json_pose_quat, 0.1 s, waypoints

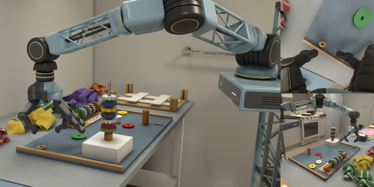R 824 228 863, 0 -1 -100, -97 -25 0, 55, tips 0 -40 163, 30 123 159, 0 38 165, -30 118 162. Camera 495 1294 1243, 1 -98 -22, -100 -2 4
{"arm": {"position": [0.824, 0.228, 0.863], "rotation": [0.003, 0.792, -0.611, 0.000], "gripper": 0.055, "thumb": [0.000, -0.040, 0.163], "index": [0.030, 0.123, 0.159], "middle": [0.000, 0.038, 0.165], "ring": [-0.030, 0.118, 0.162]}}

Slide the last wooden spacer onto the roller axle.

{"arm": {"position": [0.843, 0.228, 0.824], "rotation": [-0.001, 0.749, -0.663, 0.002], "index": [0.030, 0.125, 0.156], "ring": [-0.030, 0.121, 0.159]}}
